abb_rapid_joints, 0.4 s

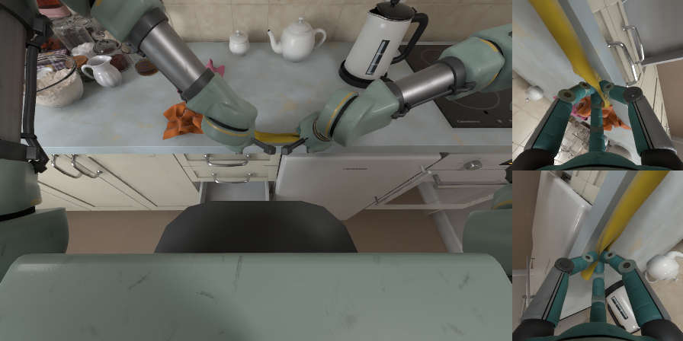R joints 105 36 -116 141 81 -96 141, 448 -148 962, 54 0 -84, 84 0 54, 0, tips 0 -8 148, 7 5 149, -4 5 148. L joints 122 5 -132 132 -141 71 -64, 447 45 962, 54 1 -84, -84 -1 -54, 0, tips 0 10 148, 5 -6 148, -5 -5 147. Torso joints 369. Base. Head 0 60. Camera 93 -1 1386, 50 0 -87, 0 -100 0
T_ROB_R: MoveAbsJ [105.2,35.6,-116.1,140.6,81.2,-95.8,140.8], vmax, fine, tool0;
T_ROB_R: g_MoveTo 0.0;
T_ROB_R: Set_thumb [0.0,-8.2,147.9];
T_ROB_R: Set_index [6.5,5.1,149.2];
T_ROB_R: Set_middle [-4.3,4.8,148.3];
T_ROB_L: MoveAbsJ [122.3,4.7,-132.2,131.9,-140.7,71.4,-63.8], vmax, fine, tool0;
T_ROB_L: g_MoveTo 0.2;
T_ROB_L: Set_thumb [0.0,9.7,147.5];
T_ROB_L: Set_index [4.6,-5.8,147.7];
T_ROB_L: Set_middle [-4.8,-5.4,147.2];
Set_torso [368.7];
Set_base [0.0,0.0,0.0];
Set_head [-0.1,59.9];

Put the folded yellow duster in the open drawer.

T_ROB_R: MoveAbsJ [117.3,36.3,-110.5,133.5,105.0,-88.9,124.2], vmax, fine, tool0;
T_ROB_R: g_MoveTo 58.5;
T_ROB_R: Set_thumb [0.0,28.1,119.3];
T_ROB_R: Set_index [-36.2,-20.9,101.4];
T_ROB_R: Set_middle [36.5,-20.8,101.7];
T_ROB_L: MoveAbsJ [131.9,12.1,-126.3,126.5,-111.7,63.4,-86.5], vmax, fine, tool0;
T_ROB_L: g_MoveTo 52.7;
T_ROB_L: Set_thumb [0.0,-26.3,119.8];
T_ROB_L: Set_index [-34.2,19.6,103.1];
T_ROB_L: Set_middle [32.9,18.8,104.6];
Set_base [-0.1,0.0,0.0];
